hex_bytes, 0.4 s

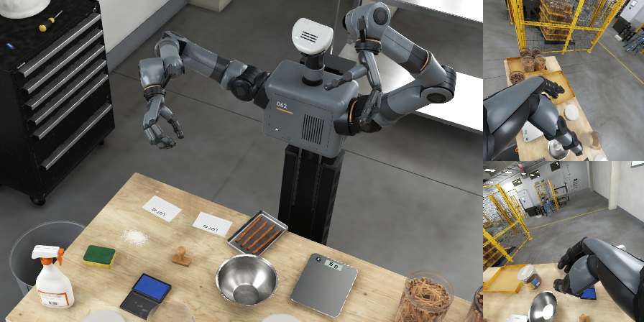R -147 1240 1409, 66 62 -42, -56 5 -82, 22, tips 17 26 124, 25 63 125, 6 65 125, -14 65 121. L 296 977 1262, -67 63 -40, -71 -40 58, 96, tips 17 13 122, 29 -106 123, 6 -107 125, -18 -107 121. Camera 2653, 3 68 73, 100 -4 0

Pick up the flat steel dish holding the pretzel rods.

4827A6B5092F84F480E488078457E67FB7BF7F38007DB7F97FE7E2801800800800800800800000800800800800800800800800800800800800
